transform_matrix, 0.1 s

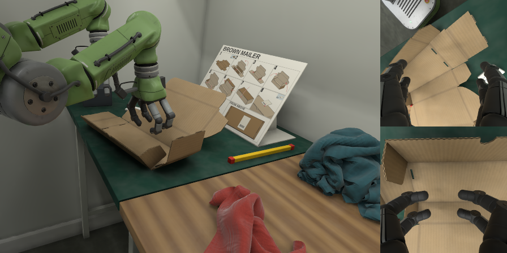R 489 -68 74, 14 0 -99, -3 100 -1, 46, tips 18 -31 130, 18 31 130, -18 31 131, -18 -31 131. L 485 179 118, 2 -23 -97, 65 74 -16, 126, tips 18 74 146, 18 -74 147, -18 -74 147, -18 74 147. Base. Camera 77 -632 371, 65 66 -38, 73 -67 9
right matrix: -0.990 -0.028 0.135 0.489 -0.029 1.000 -0.002 -0.068 -0.135 -0.006 -0.991 0.074; gripper: 0.046; thumb: 0.018 -0.031 0.130; index: 0.018 0.031 0.130; middle: -0.018 0.031 0.131; ring: -0.018 -0.031 0.131
left matrix: -0.761 0.648 0.021 0.485 0.627 0.744 -0.232 0.179 -0.166 -0.163 -0.973 0.118; gripper: 0.126; thumb: 0.018 0.074 0.146; index: 0.018 -0.074 0.147; middle: -0.018 -0.074 0.147; ring: -0.018 0.074 0.147
base: 0.000 0.000 0.000

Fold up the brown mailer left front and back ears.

right matrix: -0.990 -0.028 0.139 0.488 -0.028 1.000 0.005 -0.062 -0.140 0.001 -0.990 0.030; thumb: 0.018 -0.030 0.131; index: 0.018 0.031 0.131
left matrix: -0.563 0.826 0.035 0.484 0.779 0.545 -0.310 0.196 -0.275 -0.147 -0.950 0.103; index: 0.018 -0.074 0.146; ring: -0.018 0.073 0.147
